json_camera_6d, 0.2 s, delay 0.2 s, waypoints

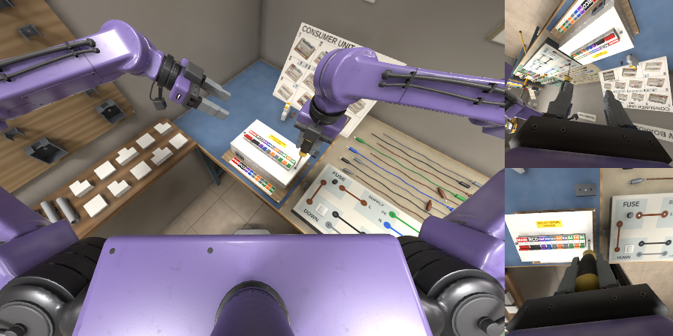R 151 -62 468, 0 44 90, 84 49 -23, 30. L -77 -168 446, 77 28 58, 0 -90 44, 56. Base. Head 0 64. Camera 618, 0 -44 -90
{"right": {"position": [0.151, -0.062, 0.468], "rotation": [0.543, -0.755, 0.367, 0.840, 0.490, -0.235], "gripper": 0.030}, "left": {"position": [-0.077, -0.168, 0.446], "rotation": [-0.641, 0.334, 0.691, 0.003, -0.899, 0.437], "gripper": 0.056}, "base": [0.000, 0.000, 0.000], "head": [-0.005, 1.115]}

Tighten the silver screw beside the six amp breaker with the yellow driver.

{"right": {"position": [0.152, -0.061, 0.472], "rotation": [0.991, 0.120, -0.052, -0.130, 0.892, -0.433], "gripper": 0.000}, "left": {"position": [-0.077, -0.169, 0.447], "rotation": [-0.643, 0.332, 0.690, 0.006, -0.899, 0.438], "gripper": 0.056}, "base": [0.000, 0.000, 0.001], "head": [0.002, 1.106]}
